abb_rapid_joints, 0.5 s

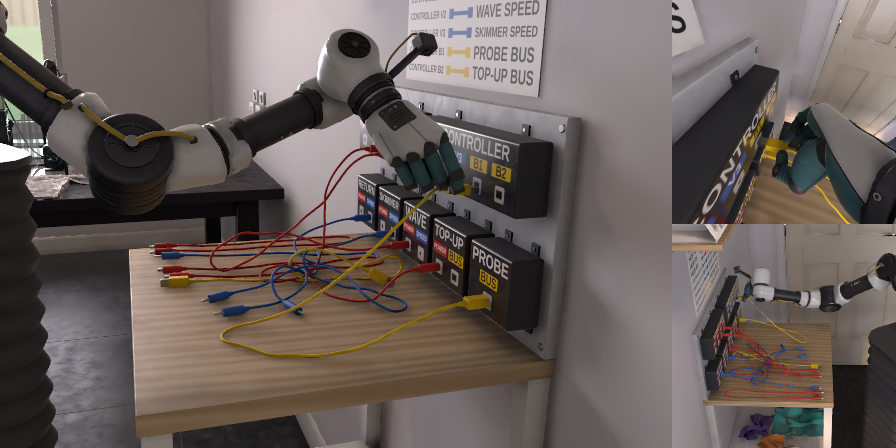R joints 28 45 79 -6 -96 111, 452 -671 188, 39 -29 -87, -51 -86 6, 4, tips 18 33 107, 18 59 109, 6 45 63, -10 42 56, -22 42 51. Torso joints 365. Base. Camera -251 -1156 373, 69 68 -26, 70 -71 1
MoveAbsJ [27.9,44.9,79.0,-6.5,-95.9,110.9], vmax, fine, tool0;
g_MoveTo 4.1;
Set_thumb [17.7,32.7,106.8];
Set_index [18.1,59.0,108.6];
Set_middle [6.4,44.7,62.9];
Set_ring [-10.0,42.4,56.0];
Set_little [-21.9,41.9,51.1];
Set_torso [364.9];
Set_base [0.0,0.0,0.0];

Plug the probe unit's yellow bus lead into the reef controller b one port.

MoveAbsJ [29.7,44.1,76.6,-7.5,-94.3,109.8], vmax, fine, tool0;
g_MoveTo 0.0;
Set_thumb [19.9,51.5,95.5];
Set_index [22.7,39.4,95.7];
Set_middle [6.4,44.7,62.8];
Set_ring [-10.1,42.5,55.7];
Set_little [-21.5,42.0,51.2];
Set_base [-0.1,0.0,0.0];
